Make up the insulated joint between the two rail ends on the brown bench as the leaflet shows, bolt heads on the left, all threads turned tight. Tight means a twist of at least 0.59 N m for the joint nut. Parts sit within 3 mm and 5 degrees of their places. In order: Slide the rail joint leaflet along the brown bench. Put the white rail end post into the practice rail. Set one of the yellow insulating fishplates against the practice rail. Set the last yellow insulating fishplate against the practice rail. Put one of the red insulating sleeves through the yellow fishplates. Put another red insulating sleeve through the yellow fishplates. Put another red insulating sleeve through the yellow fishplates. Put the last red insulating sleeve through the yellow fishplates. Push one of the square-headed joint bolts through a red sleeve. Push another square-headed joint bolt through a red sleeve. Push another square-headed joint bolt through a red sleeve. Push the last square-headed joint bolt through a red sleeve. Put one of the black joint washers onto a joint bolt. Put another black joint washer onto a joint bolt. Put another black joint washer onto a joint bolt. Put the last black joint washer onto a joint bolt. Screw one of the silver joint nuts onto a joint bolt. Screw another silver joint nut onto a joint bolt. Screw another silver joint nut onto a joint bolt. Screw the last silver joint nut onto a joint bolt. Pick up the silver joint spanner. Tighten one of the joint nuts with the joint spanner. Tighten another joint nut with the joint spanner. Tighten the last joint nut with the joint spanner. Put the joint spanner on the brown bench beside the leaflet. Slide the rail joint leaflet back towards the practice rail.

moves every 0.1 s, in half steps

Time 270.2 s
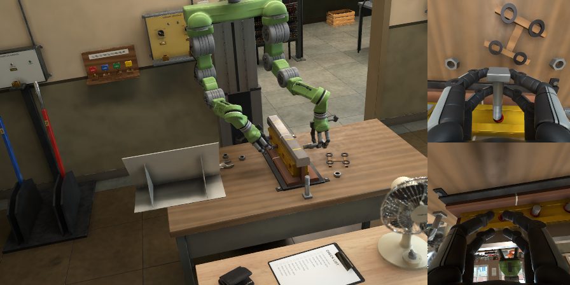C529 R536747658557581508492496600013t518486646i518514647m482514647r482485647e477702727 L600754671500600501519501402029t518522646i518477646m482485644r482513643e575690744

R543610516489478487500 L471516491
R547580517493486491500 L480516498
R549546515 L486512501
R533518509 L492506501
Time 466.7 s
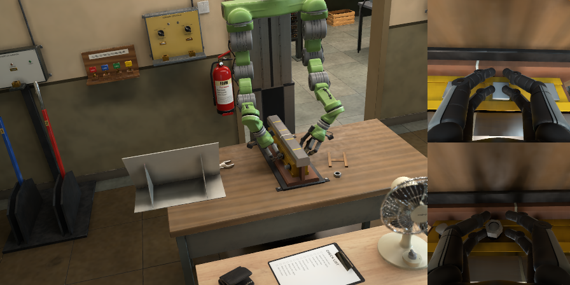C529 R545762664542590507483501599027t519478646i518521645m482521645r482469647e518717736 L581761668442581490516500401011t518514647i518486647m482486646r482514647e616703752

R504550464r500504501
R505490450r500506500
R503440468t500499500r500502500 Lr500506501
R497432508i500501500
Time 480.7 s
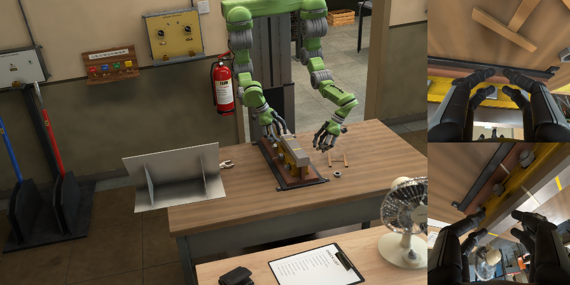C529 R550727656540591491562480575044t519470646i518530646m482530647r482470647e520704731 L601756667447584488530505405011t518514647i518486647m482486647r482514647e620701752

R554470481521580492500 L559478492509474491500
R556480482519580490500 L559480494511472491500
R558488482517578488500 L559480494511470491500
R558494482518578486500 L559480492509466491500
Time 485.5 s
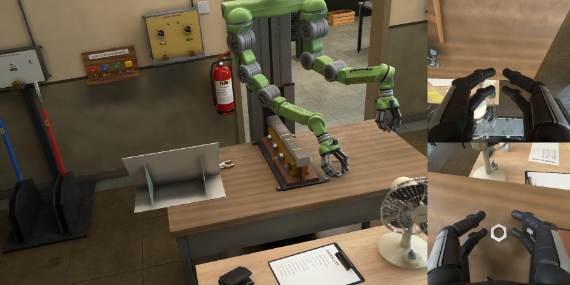C529 R613769631526571434407500463044t519470646i518530646m482530647r482470647e547707729 L676733656505594467599500516011t518514647i518486647m482486647r482514647e635688743

hold
R498498502
hold
hold
hold
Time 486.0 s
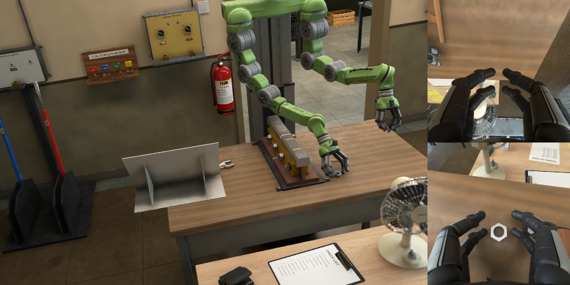C529 R613770631526571434407500463044t519470646i518530646m482530647r482470647e547707729 L676733656505594467599500516011t518514647i518486647m482486647r482514647e635688743

Rm500489501r500512500
hold
Rm500488500r500512500
Rm500490499r500511499
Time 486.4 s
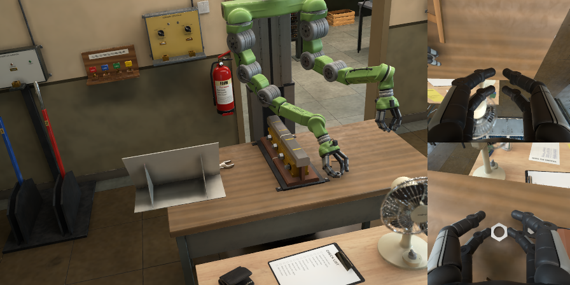C529 R613770631526571434407500463044t519470646i518530646m482522648r482479648e547707729 L676733656505594467599500516011t518514647i518486647m482486647r482514647e635688743

Rm500486497r500513498
Rm500485497r500515497
Rr500514497
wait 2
R492470501 L488502501500502500500
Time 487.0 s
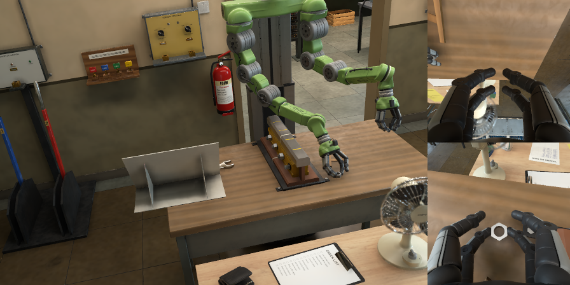C529 R613769631526571434407500463044t519470646i518530646m482521649r482480649e547707729 L676733656505594467599500516011t518514647i518486647m482486647r482514647e635688743

R480442496502498502500 L476504498500506500500
R462432478507486513500 L464508496502510500500
R446440460512472525500 L458510498502514500500
R445446446517466530500 L450514495502518502500
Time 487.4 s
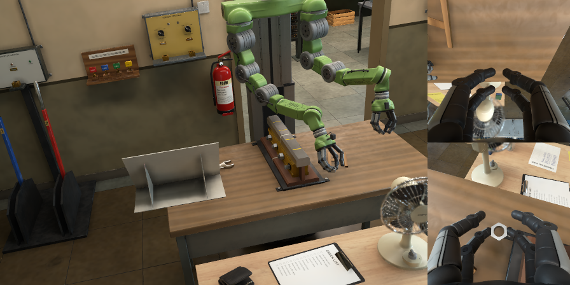C529 R605757626526577442413492451044t519470646i518530646m482521649r482480649e544704727 L669735655502594467600501508011t518514647i518486647m482486647r482514647e633689743

R452448441521466528500 L446514493502522502500
R458448437522466524500 L446516493504526502500
R460448438520464520500 L446516495504528504500
R458448439518456518500 L446514495502530504500
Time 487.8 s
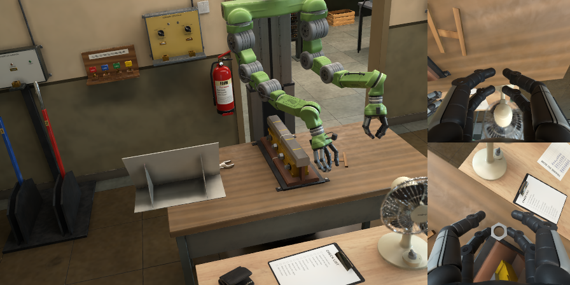C529 R598749615524587458427487433044t519470646i518530646m482521649r482480650e546691710 L660738653496595470600502493011t518514647i518486647m482486647r482514647e631690743

R453448443512444517500 L444514494500532504500
R445456448505432513500 L444514494500532504500
R438464454499424508500 L442516494501534506500
R434472461490420503500 L444516494499534506500
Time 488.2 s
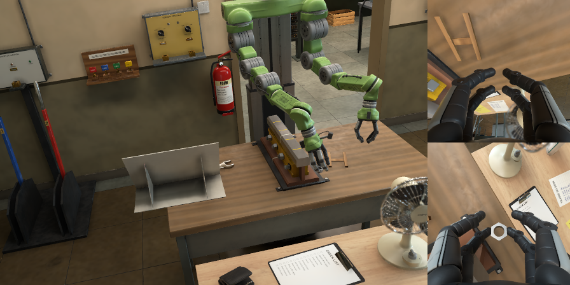C529 R586740603532592476472485405044t519470646i518530646m482521649r482480650e542675693 L647742652484595473594506467011t518514647i518486647m482486647r482514647e629691741

R435480469482420498500 L444514494499536506500
R433494483475422493500 L444516494497536506500
R435496491469424491500 L446514495495536508500
R436504502463428488500 L446516497495536508500
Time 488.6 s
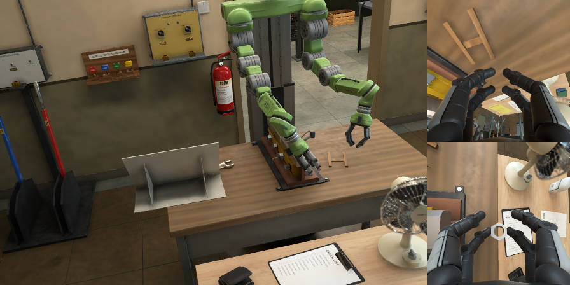C529 R574739599548586481523467409044t519470646i518530646m482521649r482479650e532673686 L635746650474593476583509444011t518514647i518486647m482486647r482514647e628692739

R437502506459430484500 L446514495495536508500
R440510516455432483500 L446516493493536507500
R442512518451434483500 L446516493493536509500
R447516527449438483500 L446516495493534509500
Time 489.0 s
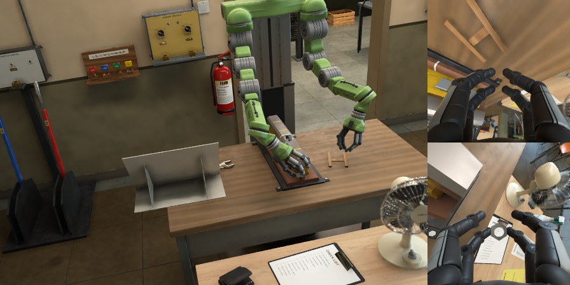C529 R562741601566573483554438443044t519470646i518530646m482520649r482479650e521679688 L624749648463591481565510425011t518514647i518486647m482486647r482514647e627693736

R451512529447440483500 L446516495491534509500
R456516538445442486500 L446516495491532509500
R460514538441444488500 L446516495489530509500
R466518543441444492500 L446516495489530507500
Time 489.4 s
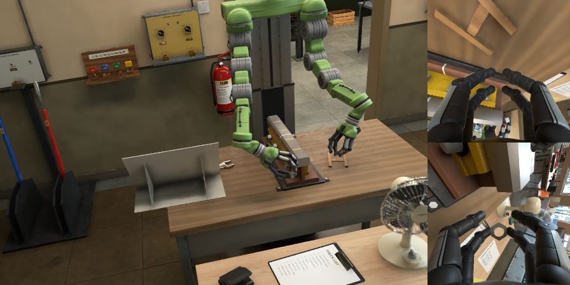C529 R554745607579560486560420496044t519470646i518530646m482520649r482479650e512684690 L612753647454587484546508411011t518514647i518486647m482486647r482514647e625694733

R472516543438444496500 L448516495489528507500
R477518546440444502500 L446516495491526509500
R483518547441444506500 L448516495491524509500
R485518545443444510500 L448514495489522507500
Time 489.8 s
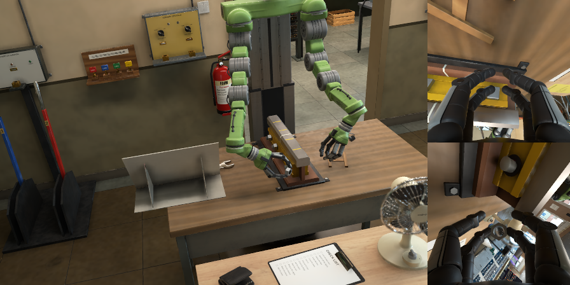C529 R549749615582557494551431551044t519470646i518530646m482520649r482479650e508686691 L601756645447584488528504404011t518514647i518486647m482486647r482514647e623695729

R487520545442442512500 L448516495491520507500
R487520545444440514500 L448516497491516505500
R487522545446440517500 L450514495493512505500
R487524549448440517500 L456510496496508504500
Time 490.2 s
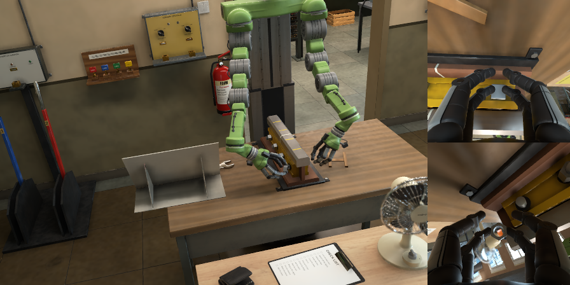C529 R546754624576565503527463589044t519470646i518530646m482520649r482479650e508691695 L590760643442581490517501401011t518514647i518486647m482486647r482514647e620696726

R484526555448438515500 L464506496
R471524553449438509500 L474504499
R463520547454440501500 L482502500
R487520533470460497500 L486502501
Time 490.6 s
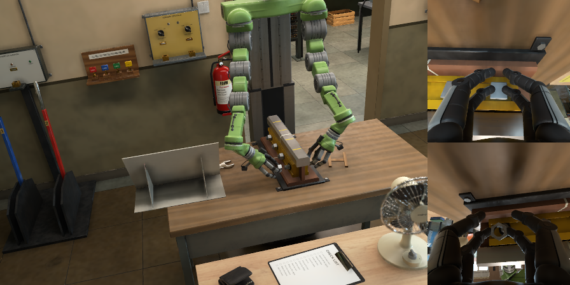C529 R540759633570571511488497599044t519470646i518530646m482520649r482479650e508699701 L585761643442581490516500401011t518514647i518486647m482486647r482514647e618696725

R516522522488480499500 L488502501
R523516514498494500500
L492500501
hold
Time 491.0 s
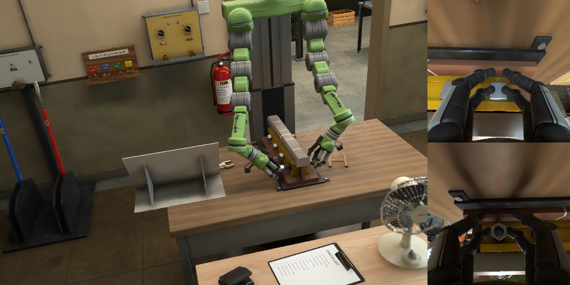C529 R543762635570571512483500598044t519470646i518530646m482520649r482479650e510700702 L585761642442581490516500401011t518514647i518486647m482486646r482513646e618696725

Lr500501501
hold
hold
hold
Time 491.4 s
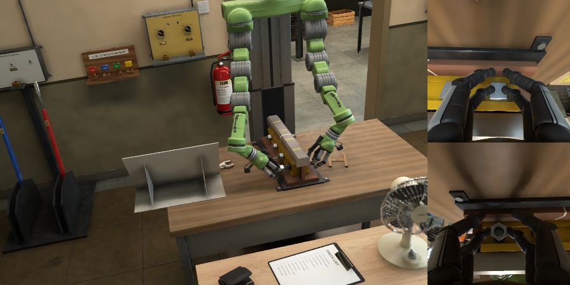C529 R543762635570571512483500599044t519470646i518530646m482520649r482479650e509700702 L585761642442581490516500401011t518514647i518486647m482486646r482513646e618696725

hold
Lm500500501r500502501
hold
R504496502498502500500
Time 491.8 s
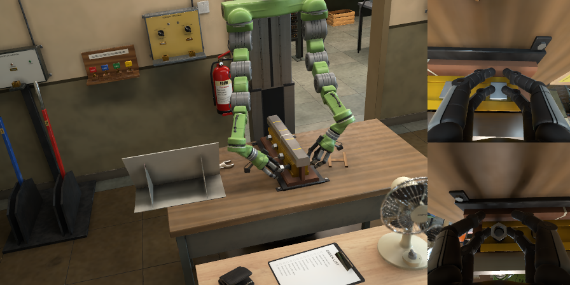C529 R543762635570571512483500599044t519470646i518530646m482520649r482479650e509700702 L585761642442581490516500401011t518514647i518486647m482486647r482513646e618696725

R510494505498504502500
R515494508500504502500
R517496508500502500500 Lr500502501
R518498506
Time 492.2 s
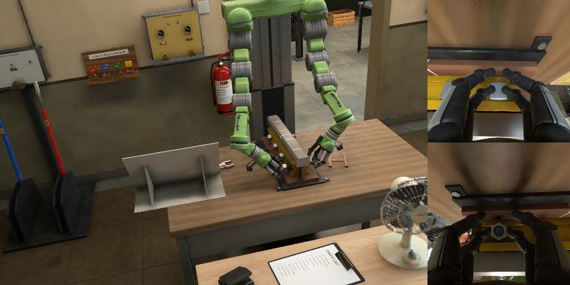C529 R546762636569571510485500599044t519470646i518530646m482520649r482479650e511703705 L585761643442581490516500401011t518514647i518486647m482486647r482514646e618696725

R516498504 Lr500502501
R510498503
hold
hold
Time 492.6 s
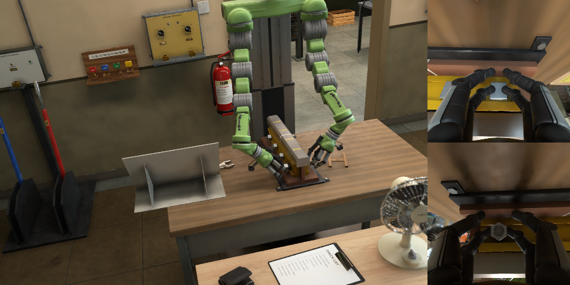C529 R548762636569571510485500599044t519470646i518530646m482520649r482479650e512703706 L585761643442581490516500401011t518514647i518486647m482486647r482514646e618696725

Rm500491498r500509498 Lr500503501
Rm500498500r500502500
Rt500499500i500501500m500501500r500499500 Lr500503502
Rt500498500i500502500m500501500r500499500 Lm500499501
Rt500497500i500503500m500502499r500498499
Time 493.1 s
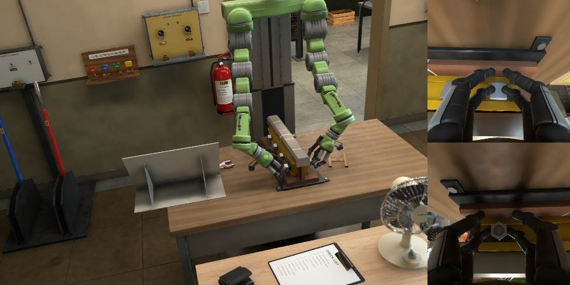C529 R549761636569571510485500599047t519469646i518531646m482522650r482477650e512703706 L585761643442581490516500401011t518514647i518486647m482486647r482513647e618695725

Rt500497500i500503500m500502499r500498499 Lm500499500
Rt500495500i500505500m500506499r500494499
Rt500497500i500503500m500508498r500492498 Lm500499500
Rt500500501i500501500m500509498r500491498 Lr500504501
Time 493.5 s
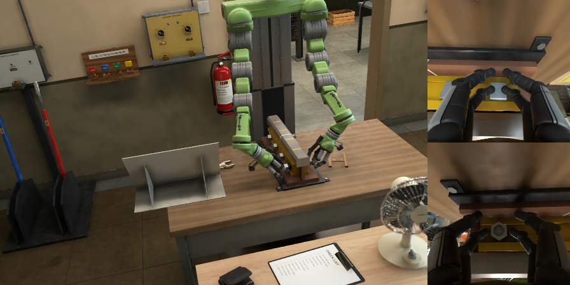C529 R549762636569571510485500599055t519464646i518535646m482527648r482473649e512703706 L585761642442581490517500401011t518514647i518486647m482486647r482513647e618696725

Rt500503500i500498500m500505498r500495498
R500494502499500506500t500504500i500496500
R506484505496500524500i500497500 Lr500505502
R510472505494498540500
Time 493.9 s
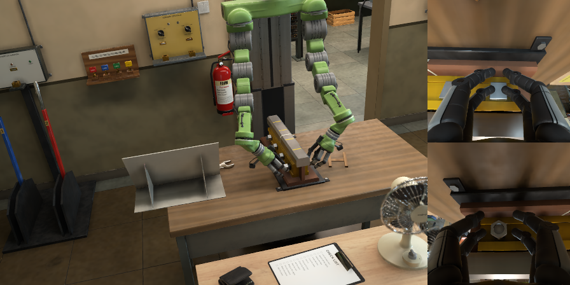C529 R549760637562578509485501599048t519468647i518532647m482532646r482468647e514704707 L585761642442581490516500401011t518514647i518486647m482486646r482513646e618696725

R512466505493498546500
R510470503494498542500r500501500 Lm500499501
R506484503496498524500m500499500
R500494502
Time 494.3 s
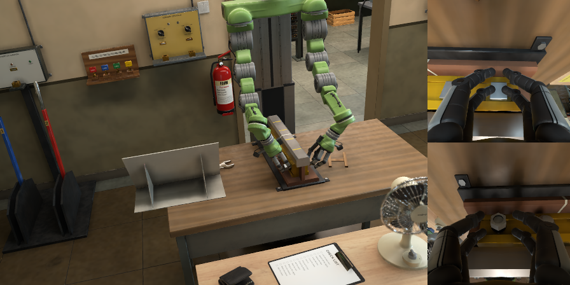C529 R550756637542591506484501599048t519468647i518532647m482532646r482468647e520706710 L585761643442581490516500401011t518514647i518486647m482486646r482514646e618696725

hold
R496498502500500500500 Lr500505502
hold
hold
R497500510t500504500i500496500m500497500r500504500
